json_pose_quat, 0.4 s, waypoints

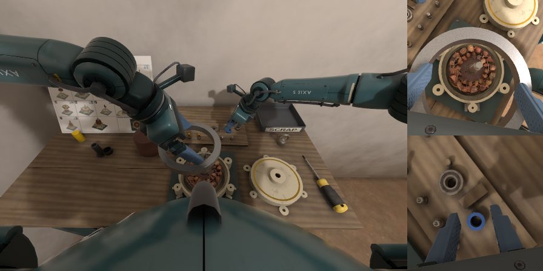R 557 -105 48, 19 37 -91, 89 -46 0, 38. L 335 31 215, 13 -47 -87, -95 -30 1, 103. Base. Head 0 49. Camera 108 0 491, 66 0 -75, 0 -100 0
{"right": {"position": [0.557, -0.105, 0.048], "rotation": [0.112, -0.835, -0.508, -0.180], "gripper": 0.038}, "left": {"position": [0.335, 0.031, 0.215], "rotation": [0.153, 0.782, -0.571, 0.198], "gripper": 0.103}, "base": [0.000, 0.000, 0.000], "head": [0.001, 0.849]}

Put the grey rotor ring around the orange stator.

{"left": {"position": [0.340, -0.006, 0.167], "rotation": [0.152, 0.784, -0.568, 0.200], "gripper": 0.110}}
